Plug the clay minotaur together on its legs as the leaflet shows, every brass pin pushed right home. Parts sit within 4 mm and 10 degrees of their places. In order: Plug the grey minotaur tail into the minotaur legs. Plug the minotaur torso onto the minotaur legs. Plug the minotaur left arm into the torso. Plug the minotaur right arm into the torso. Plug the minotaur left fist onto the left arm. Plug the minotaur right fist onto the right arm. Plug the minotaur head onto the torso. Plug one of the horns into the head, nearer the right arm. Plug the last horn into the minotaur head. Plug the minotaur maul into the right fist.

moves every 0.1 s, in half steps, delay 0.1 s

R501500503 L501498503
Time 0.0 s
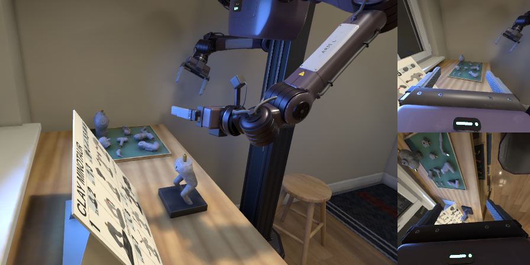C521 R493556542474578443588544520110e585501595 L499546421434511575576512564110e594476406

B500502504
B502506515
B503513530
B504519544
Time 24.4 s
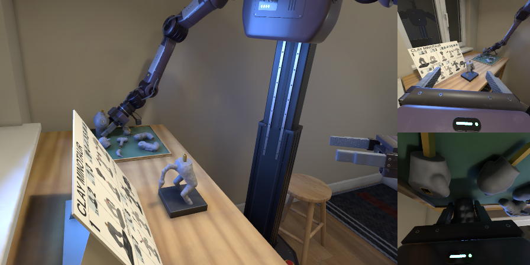C521 R399610521437565457557500418050e474497561 L572545374407511535536512592110e663476406

R497460504
R501452502
R503454501
R503466501
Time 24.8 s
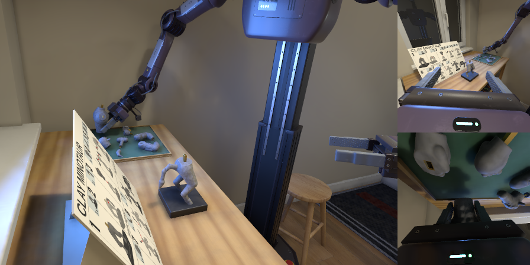C521 R399604521437565457557501418050e471489565 L572545374407511535536512592110e663476406

R501480502
hold
hold
hold
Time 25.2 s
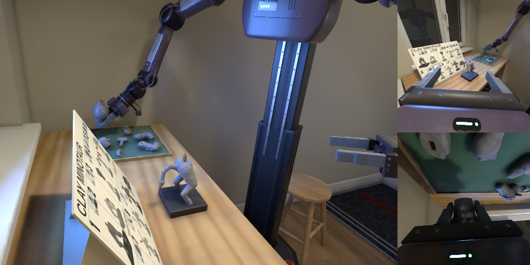C521 R400599521437565457557500418050e469485566 L572545374407511535536512592110e663476406

R503496501
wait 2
R514492488
R527486471498500501500
R545480452
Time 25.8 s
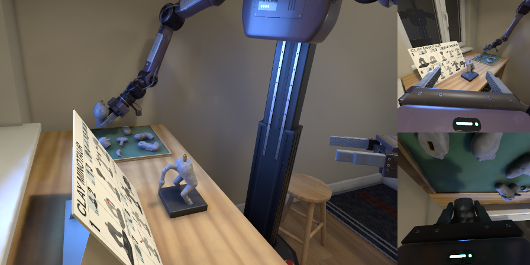C521 R400599520437565457557500418050e469484567 L572545374407511535536512592110e663476406

R559476437500502500500e489482497
R568474428
R568472425498502501500
R570474424498502501500
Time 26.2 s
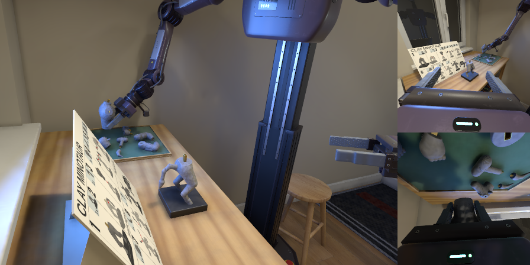C521 R410595509437565457556500417050e467480567 L572545374407511535536512592110e663476406

R568472425
R568472425500502500500
R567472424
R567472424
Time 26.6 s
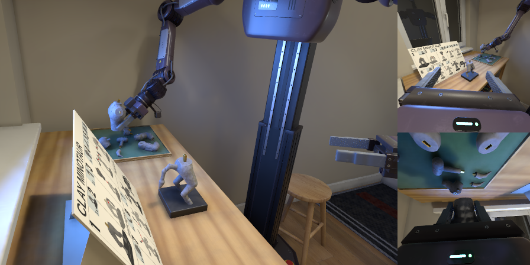C521 R427589490436565458555500416050e468482566 L572546374407511535536512592110e663476406

R568474425498502501500
R568474425
R569474427500502500500
R568472428
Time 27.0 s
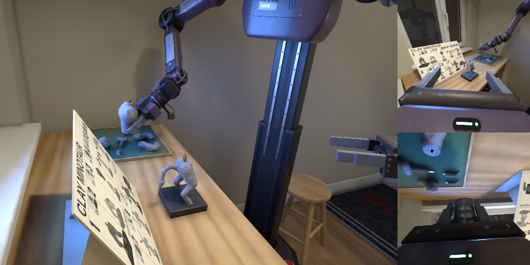C521 R440584475435565459554500416050e470491561 L572546374407511535536512592110e663476406

R568472425500502500500
R568474425
R568474425498502501500
R568474428
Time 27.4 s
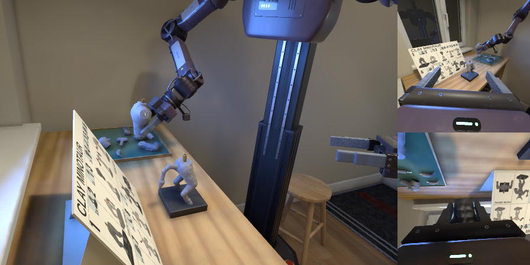C521 R457578456435565460552500415050e474502551 L572546374407511535536512592110e663476406

R568474428498502501500e518544410
R568474428
R568472425500502500500
R568472428e529516383
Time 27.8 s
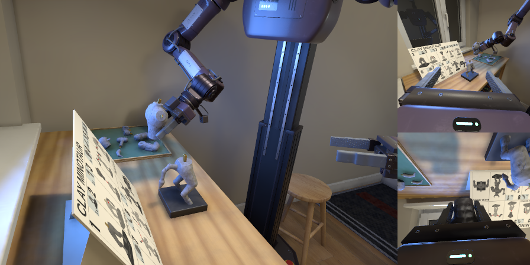C521 R473573439434564461551500414050e479512531 L572546374407511535536512592110e663476406

R568474428499502498500e512488370
R564476430e501462367
R556480437500502500500e507460389
R543494453500502500500e520484436
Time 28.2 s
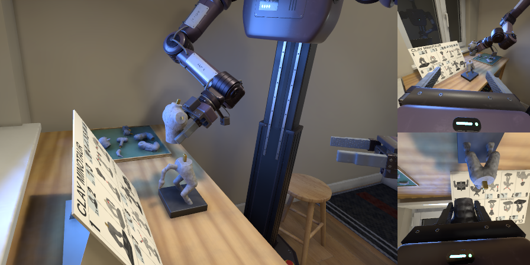C521 R488568422434565462550499413050e482511504 L572546374407511535536512592110e663476406

R532506471500502500500e526506477
R519514489e522516502
R507516501e512516514
R502510503e504510511
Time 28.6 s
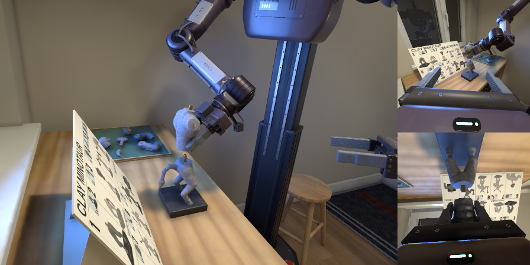C521 R495569414433565463549500413050e486509494 L572546373407511535536512592110e663475406

Re499504507
hold
hold
R500496504
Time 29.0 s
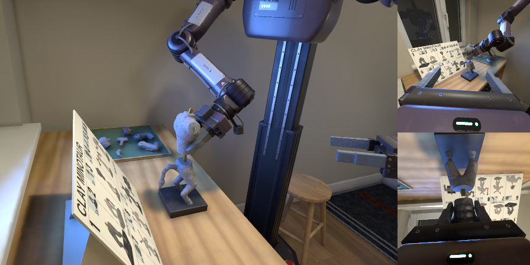C521 R495571414434565463549500413050e486510496 L572546374407511535536512592110e663476406

hold
hold
hold
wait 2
R500496504
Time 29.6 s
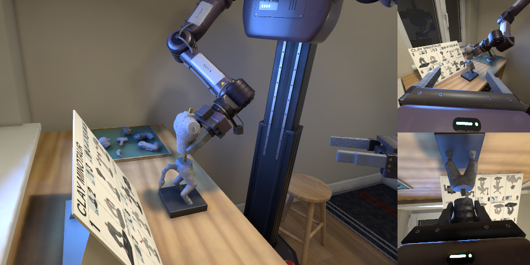C521 R495571414434565463549500413050e486510496 L572546374407511535536512592110e663476406

R499496507
hold
hold
hold
R501502502
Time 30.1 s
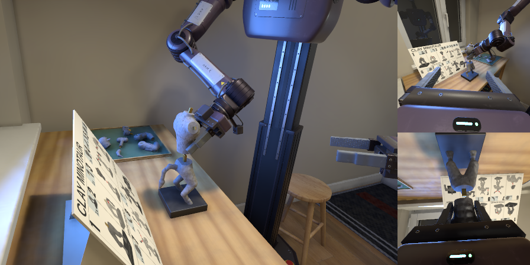C521 R495571414434565463549500413050e486510496 L572546374407511535536512592110e663476406

R503508501
R501510502498498501500
R500510504
R500508504
